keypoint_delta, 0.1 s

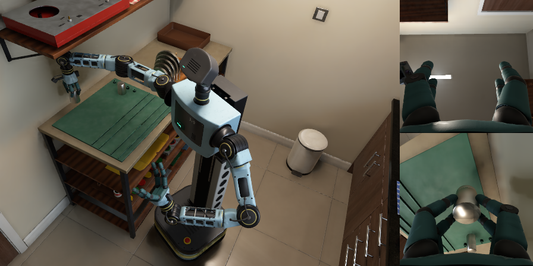R -609 1113 1333, 0 100 0, -67 0 74, 29, tips 19 -22 130, 19 23 131, -19 23 130, -19 -23 131. L -103 938 657, -47 -86 19, -41 2 -91, 112, tips 19 66 131, 19 -66 131, -19 -66 131, -19 66 131. Base. Camera 2128, 7 72 69, 100 -10 0

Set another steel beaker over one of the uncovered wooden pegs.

R500496499490499511510499489t499508497i500484495m500485495r500516495 L500500500500500500500500500t500500500i500500500m500500500r500500500 B500500500
